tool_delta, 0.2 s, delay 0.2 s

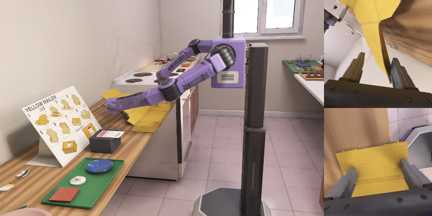R -11 584 1946, 1 100 0, 97 -1 -23, 93. L -274 486 1639, -1 28 96, -89 44 -14, 56. Base. Camera 1439, -1 30 95, 100 5 0

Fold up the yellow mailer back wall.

R501499508499500500501 L496441479501504506511 B500500500
